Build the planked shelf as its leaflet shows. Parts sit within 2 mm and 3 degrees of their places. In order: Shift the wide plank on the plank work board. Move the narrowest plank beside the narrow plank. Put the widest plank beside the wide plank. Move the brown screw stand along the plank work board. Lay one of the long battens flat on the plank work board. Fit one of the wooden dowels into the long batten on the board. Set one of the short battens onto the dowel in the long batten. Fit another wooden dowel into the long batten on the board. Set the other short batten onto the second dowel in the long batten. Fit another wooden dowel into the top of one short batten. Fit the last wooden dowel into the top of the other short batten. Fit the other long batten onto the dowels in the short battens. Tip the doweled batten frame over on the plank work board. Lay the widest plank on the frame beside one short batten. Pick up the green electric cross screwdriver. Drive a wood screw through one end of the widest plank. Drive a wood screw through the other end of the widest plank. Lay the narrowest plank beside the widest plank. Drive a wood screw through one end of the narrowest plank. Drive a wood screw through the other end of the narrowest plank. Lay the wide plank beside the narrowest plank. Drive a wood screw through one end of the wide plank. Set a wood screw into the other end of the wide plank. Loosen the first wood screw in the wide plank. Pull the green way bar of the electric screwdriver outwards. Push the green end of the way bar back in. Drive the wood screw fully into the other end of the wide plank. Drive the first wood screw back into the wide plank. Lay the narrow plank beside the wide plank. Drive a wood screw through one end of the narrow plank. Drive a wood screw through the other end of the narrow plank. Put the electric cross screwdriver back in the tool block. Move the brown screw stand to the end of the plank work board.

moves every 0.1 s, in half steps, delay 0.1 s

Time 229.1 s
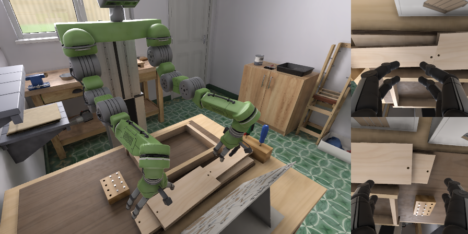C532 R480645350487597520427504432126t518419643i518580643m482581643r482419642e441583399 L556644404485596522418500443042t518529647i518471647m482471646r482528646e520582453

R540512530498440485500
R536512528498438485500
R535512526498440485500
R533512525497440486500
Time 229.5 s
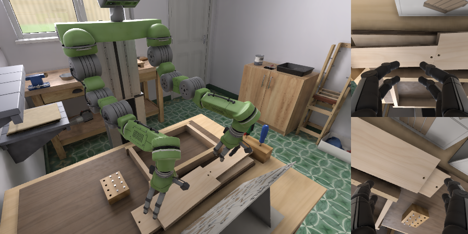C532 R489648355490599514462509408126t518419643i518580643m482581643r482419642e443590404 L556644404485596522418500443042t518529647i518471647m482471646r482528646e520582453

R533510525497438486500
R534510527496438489500
R535510526496438489500
R536514528495440491500
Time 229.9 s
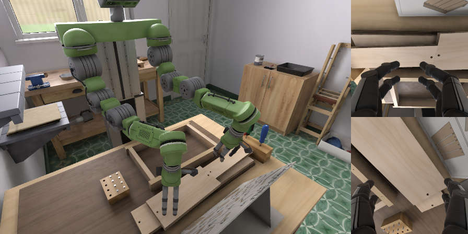C532 R497650359494600508505508400126t518419643i518580643m482581643r482419642e445596409 L556644404485596522418500443042t518529647i518471647m482471646r482528646e520582453

R538512527495442491500
R538512527493446492500
R535510526494452494500
R530510524495464496500
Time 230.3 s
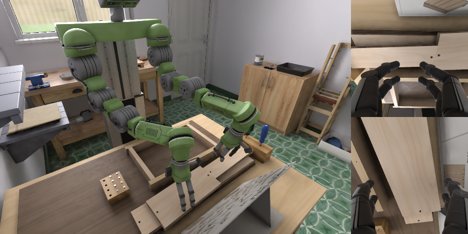C532 R505653364498600502545503411126t518419643i518580643m482581643r482419642e447600413 L556644404485596522418500443042t518529647i518471647m482471646r482528646e520582453

R525508520498474497500
R514506513498486497500
R506500506
hold
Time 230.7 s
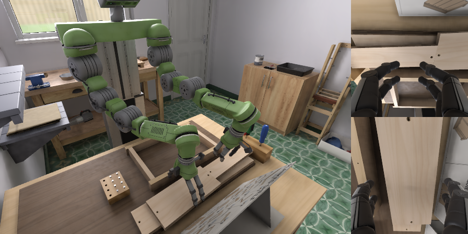C532 R510655368500600500562500422126t518419643i518580643m482581643r482419642e449602415 L556644404485596522418500443042t518529647i518471647m482471646r482528646e520582453

hold
Re505508493
hold
R496508500
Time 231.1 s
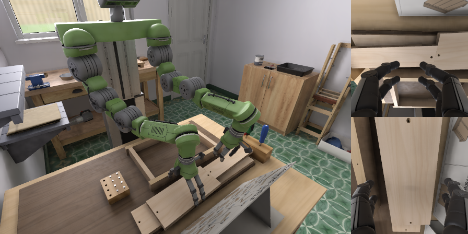C532 R511655368500600500562500422126t518419643i518580643m482581643r482419642e449602415 L556644404485596522418500443042t518529647i518471647m482471646r482528646e520582453

R495524496
R495536496503500501500
R496536498
R497526502500500500500
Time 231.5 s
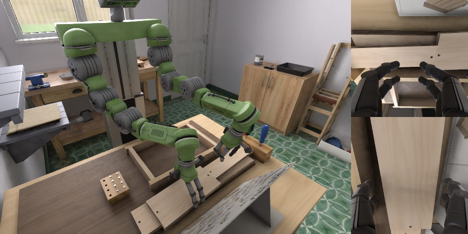C532 R511659368500600500562500422126t518419643i518580643m482581643r482419642e449604415 L556644404485596522418500443042t518529647i518471647m482471646r482528646e520582453

R497512502
hold
R497498502
hold
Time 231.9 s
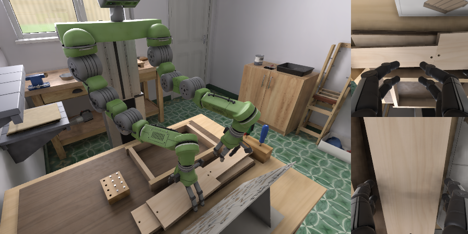C532 R510663367500600501562501422126t518419643i518580643m482581643r482419642e449605415 L556644404485596522418500443042t518529647i518471647m482471646r482528646e520582453

Rt500509504i500494503m500494503r500504502
hold
Rr500503502
Rt500501501i500495502m500496502r500503502
